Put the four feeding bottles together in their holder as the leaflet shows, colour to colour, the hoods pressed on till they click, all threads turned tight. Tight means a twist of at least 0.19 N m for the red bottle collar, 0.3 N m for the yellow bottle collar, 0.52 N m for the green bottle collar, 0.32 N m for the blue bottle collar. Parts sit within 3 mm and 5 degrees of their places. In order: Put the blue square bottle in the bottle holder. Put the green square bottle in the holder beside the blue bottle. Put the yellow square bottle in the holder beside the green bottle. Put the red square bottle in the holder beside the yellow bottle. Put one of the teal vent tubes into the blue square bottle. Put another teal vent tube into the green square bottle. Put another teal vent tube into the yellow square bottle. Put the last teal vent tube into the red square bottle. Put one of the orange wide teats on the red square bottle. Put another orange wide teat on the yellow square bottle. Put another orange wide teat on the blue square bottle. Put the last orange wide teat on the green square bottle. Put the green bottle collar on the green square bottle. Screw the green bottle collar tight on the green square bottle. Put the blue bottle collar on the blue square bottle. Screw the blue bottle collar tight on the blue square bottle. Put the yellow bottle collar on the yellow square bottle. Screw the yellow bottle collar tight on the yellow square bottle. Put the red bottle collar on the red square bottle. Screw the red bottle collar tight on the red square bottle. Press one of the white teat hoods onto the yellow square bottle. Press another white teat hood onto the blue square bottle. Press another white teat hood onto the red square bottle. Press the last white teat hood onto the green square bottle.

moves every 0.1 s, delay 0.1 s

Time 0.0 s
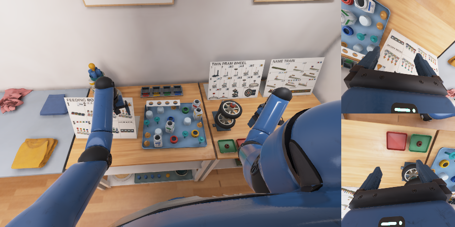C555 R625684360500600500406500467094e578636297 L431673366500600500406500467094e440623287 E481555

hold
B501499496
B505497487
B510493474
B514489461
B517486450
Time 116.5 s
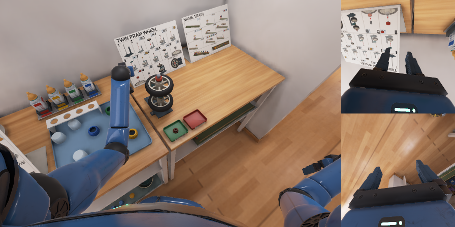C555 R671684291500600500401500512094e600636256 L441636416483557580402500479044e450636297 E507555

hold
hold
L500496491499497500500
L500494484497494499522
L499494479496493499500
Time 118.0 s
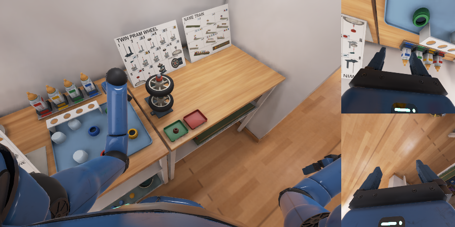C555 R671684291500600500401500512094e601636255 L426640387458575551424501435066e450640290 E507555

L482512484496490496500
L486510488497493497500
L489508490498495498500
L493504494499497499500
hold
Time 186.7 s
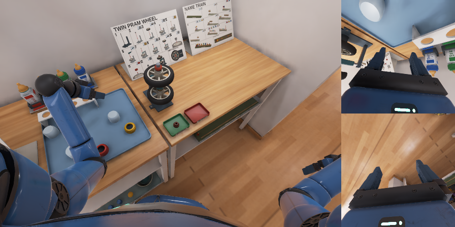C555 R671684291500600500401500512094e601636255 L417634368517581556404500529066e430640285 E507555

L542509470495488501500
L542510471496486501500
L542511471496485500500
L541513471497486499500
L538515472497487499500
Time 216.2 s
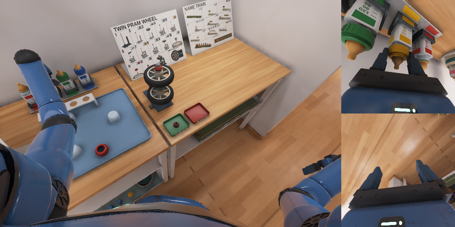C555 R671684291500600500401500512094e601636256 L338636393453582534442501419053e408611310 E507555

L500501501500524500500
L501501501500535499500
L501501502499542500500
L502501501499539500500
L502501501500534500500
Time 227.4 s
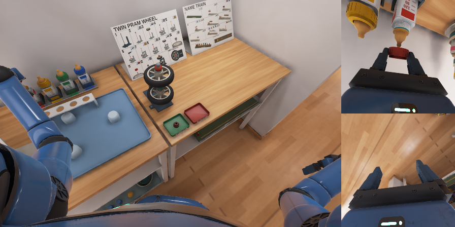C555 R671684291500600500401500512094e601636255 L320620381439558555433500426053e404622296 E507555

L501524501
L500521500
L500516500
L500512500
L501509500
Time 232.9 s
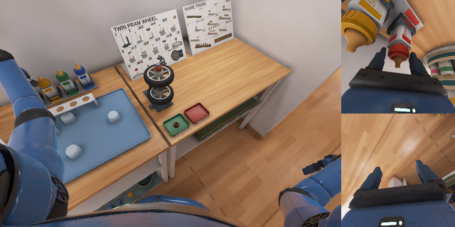C555 R671684291500600500401500512094e601636255 L319635381453587517467500406064e396600309 E507555

L500498498500478500500
L500499499500490500500
hold
hold
hold
L500500500500500500494
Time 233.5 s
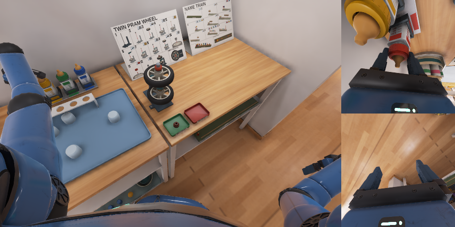C555 R671684291500600500401500512094e601636255 L319635380450586503494500400052e397589315 E507555

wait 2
L500500501500511499500
L500500501500525499500
L501500502501537500500
L501500502500545500500
L502500502500548500500
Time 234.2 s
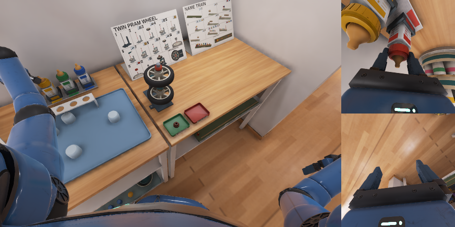C555 R671684291500600500401500512094e601636255 L319635381454587519461500408052e397600309 E507555

L502501502500549500500
L502501502500550500500
L502500501500547500512
L502500501500535500500
L502500501500522500500
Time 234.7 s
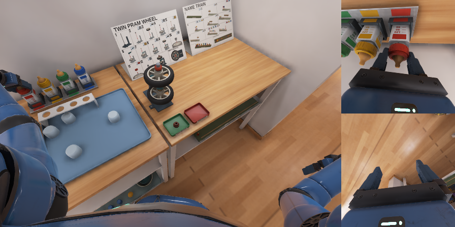C555 R671684291500600500401500512094e601636256 L320635382487587549403500475052e387597302 E507555

L501500500500510500500
hold
L500499500500500500500
hold
hold
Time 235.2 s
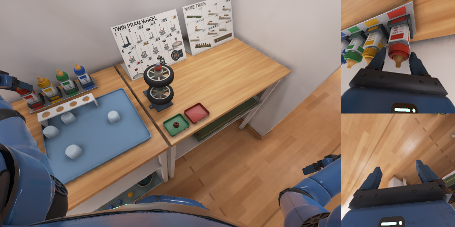C555 R671684291500600500401500512094e601636255 L320635382498587550400500495064e383590301 E507555

hold
L500500500500489500500
L499500499500475500500
L498501499500463500500
L498500499500455500500
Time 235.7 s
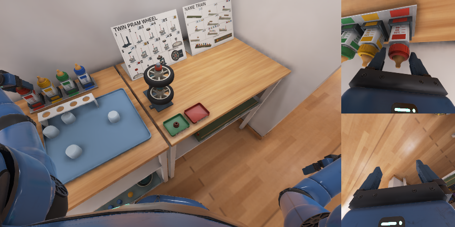C555 R671684291500600500401500512094e601636255 L320635381485587548405501469064e387597301 E507555

L498499499499452500500
L498499499499451500500
L498500498500450501500
L499500498500452501482
L500498498500465501500
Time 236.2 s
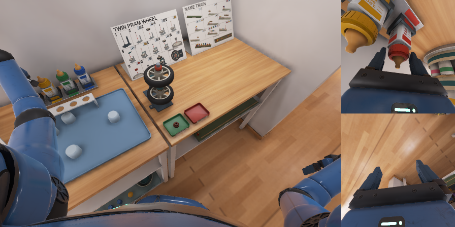C555 R671684291500600500401500512094e601636255 L319635381453587517467500406064e396600309 E507555

L500498499500479500500
L500500499500490500500
hold
hold
hold
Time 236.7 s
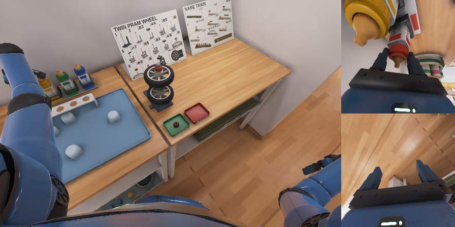C555 R671684291500600500401500512094e601636255 L319635380450586503495500400053e397589315 E507555

hold
L500500500500511500500
L500500501500525499500
L500500502500537499500
L501500502500545500500
L502500502500548500500
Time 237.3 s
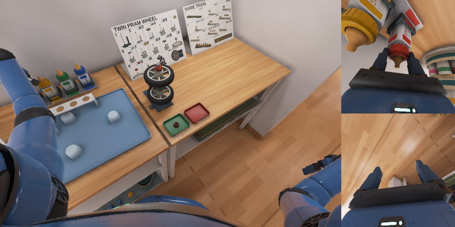C555 R671684291500600500401500512094e601636255 L319635381456587523453500412053e397599310 E507555

L502500502500549500500
L502500502500550500500
L502500501500548500511
L502500501500535500500
L502500500500521500500
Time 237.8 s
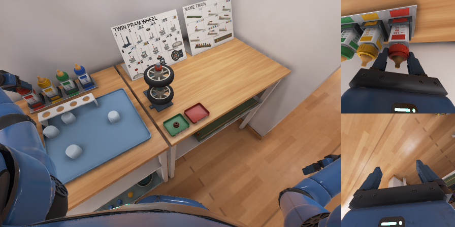C555 R671684291500600500401500512094e601636256 L320635382491587549402501481053e387596302 E507555

L501500500500510500500
hold
hold
L501500500500500500500
hold
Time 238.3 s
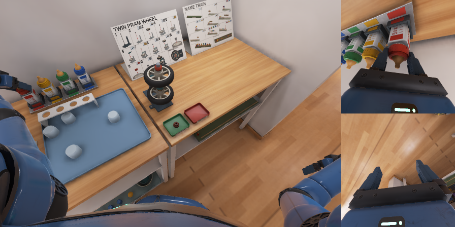C555 R671684291500600500401500512094e601636255 L320635382498587550400500495058e383590302 E507555

hold
hold
L499499500500488500500
L498499500500475500500
L498501500500464500500
L498500499500455500500
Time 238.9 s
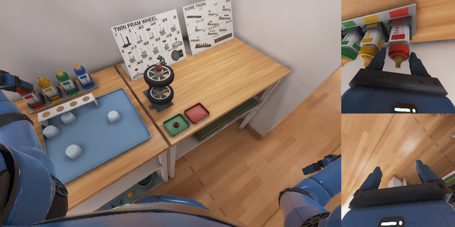C555 R671684291500600500401500512094e601636256 L320635382489587548403501476064e387596302 E507555

L498500499500451501500
L498499499500451501500
L498500498500451500500
L499500497500453500483
L500499498500464501500
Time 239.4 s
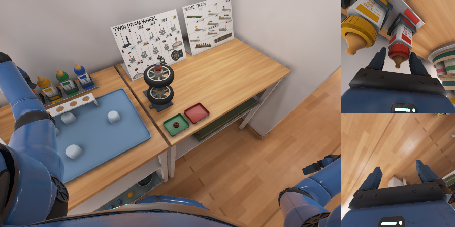C555 R671684291500600500401500512094e601636255 L319635381457587526450501414064e396600309 E507555

L500498499500478500500
L500499499500490500500
hold
hold
L500499500500500500494
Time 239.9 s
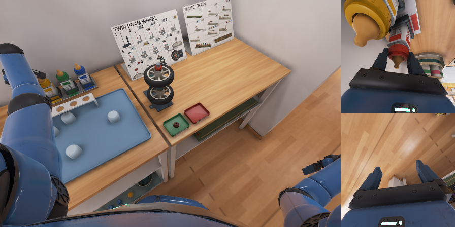C555 R671684291500600500401500512094e601636255 L319635380450586503495500400053e397589315 E507555

hold
hold
L500499500500512500500
L500500501500525499500
L501501501500536499500
L501500502500545500500
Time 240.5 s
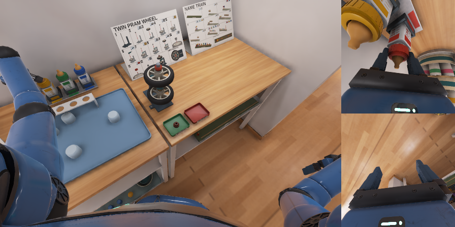C555 R671684291500600500401500512094e601636255 L319635381451587512477500403052e397596312 E507555

L502500502500549500500
L502500502499550500500
L502500501500550500500
L502500501500547500512
L502500500500535500500
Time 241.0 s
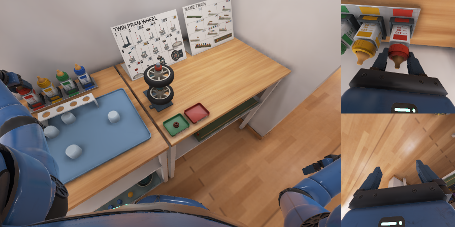C555 R671684291500600500401500512094e601636256 L320635382484587547406501467052e389600302 E507555

L502499500500521501500
L501499500500510501500
hold
hold
hold
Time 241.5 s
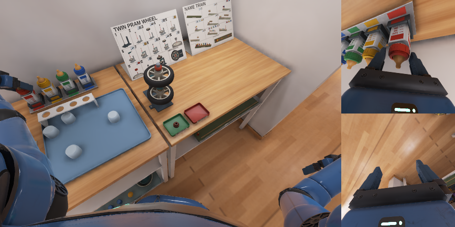C555 R671684291500600500401500512094e601636255 L320635382498586550400500495064e383590301 E507555

hold
hold
L499500500500488500500
L499500500500475500500
L499501500500464500500
L498500499500455500500
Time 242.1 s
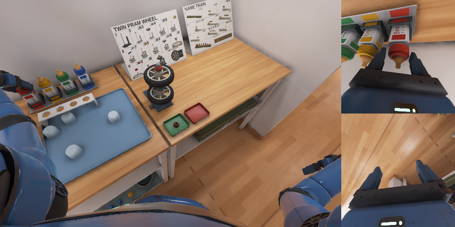C555 R671684291500600500401500512094e601636255 L320635382485587548405500470064e387597301 E507555

L498500499500451500500
L498499499500451500500
L498500498500451500500
L499500497499453500482
L500499498499465500500
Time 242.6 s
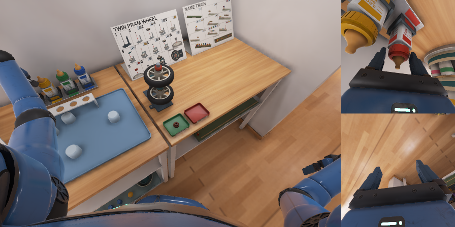C555 R671684291500600500401500512094e601636255 L319636381455587521458501409064e396600309 E507555

L500498499500478501500
L500499499500489501500
L500499499500497500500
hold
hold
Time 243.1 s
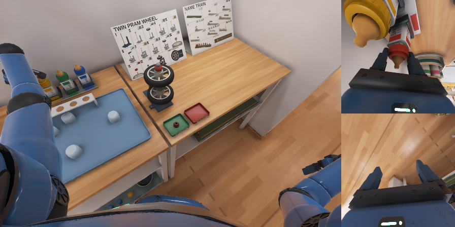C555 R671684291500600500401500512094e601636255 L319635380450587503495500400053e397589315 E507555

hold
hold
L500500501500512500500
L500500501500525500500
L501500501500536500500
L501500502500545500500
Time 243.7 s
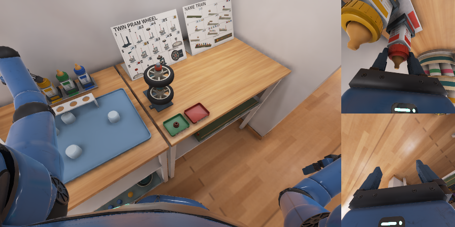C555 R671684291500600500401500512094e601636255 L319635381452587515470500405053e397596312 E507555

L501500502500549500500
L502500502500549500500
L502500502500549500500
L502500501500548500511
L502499501500536501500
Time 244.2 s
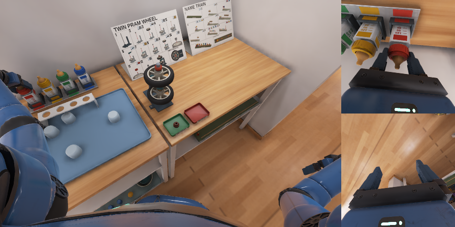C555 R671684291500600500401500512094e601636256 L320636382484587547406501467053e389600302 E507555

L502499500500521501500
L501499500500510500500
hold
hold
hold
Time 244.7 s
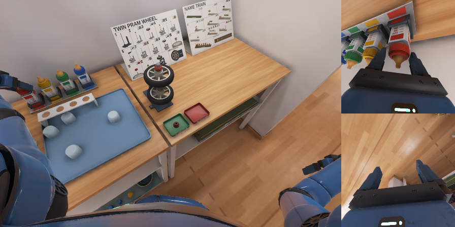C555 R671684291500600500401500512094e601636255 L320635382498587550400500495064e383589302 E507555

hold
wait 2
L500500500500488500500
L499500500500475500500
L498501500500464500500
L497500499500455501500
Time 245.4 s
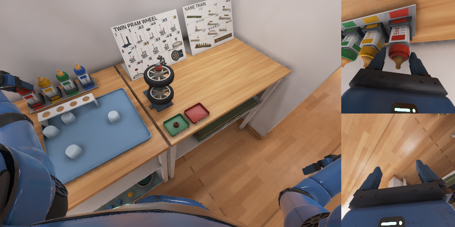C555 R671684291500600500401500512094e601636256 L320636382492587549402501482064e387597302 E507555

L498500499500451501500
L498499499500451500500
L498499498500450500500
L499499497500452500483
L500499498500465501500
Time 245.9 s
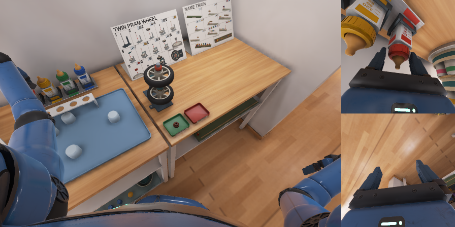C555 R671684291500600500401500512094e601636255 L319636381455587521458501409064e396600309 E507555

L501499499500479501500
L501499499500490500500
hold
hold
hold
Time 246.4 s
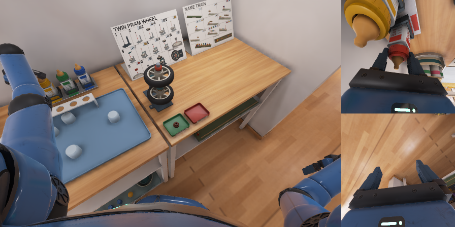C555 R671684291500600500401500512094e601636255 L319635380450586503495501400053e397590315 E507555

L500500500500500500494
hold
L500499499
hold
hold
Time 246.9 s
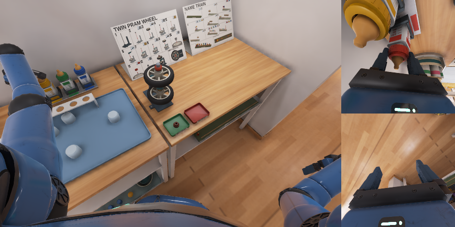C555 R671684291500600500401500512094e601636255 L319636380450586503495500400053e397590315 E507555

L500500501500512500500
L500500502500525500500
L500500502500536500500
L500500502500545500500
L501500502500549500500
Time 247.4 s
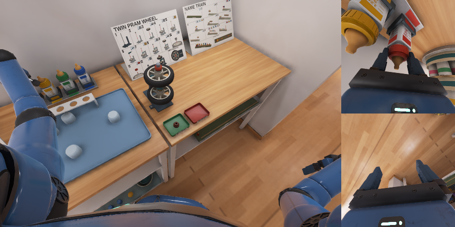C555 R671684291500600500401500512094e601636255 L319636381456587523454500411053e397600309 E507555

L502500502500549500500
L502500502500549500500
L502500501500547500512
L502500501500535501500
L501500501500522501500
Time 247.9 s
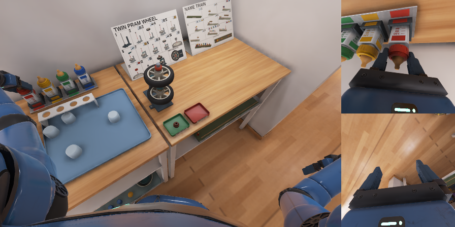C555 R671684291500600500401500512094e601636256 L320636382488587548403501475053e387597302 E507555

L500499500500510500500
L500499499500503500500
hold
L500500499
hold
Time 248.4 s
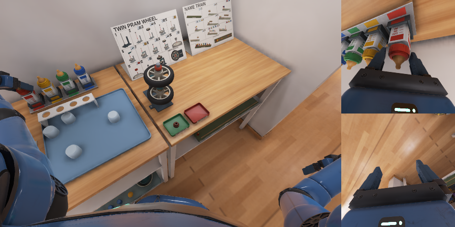C555 R671684291500600500401500512094e601636256 L320636382498587550400500495065e383590302 E507555

hold
L499500500500488500500
L499500500500475500500
L499500500500464500500
L498499499500455500500
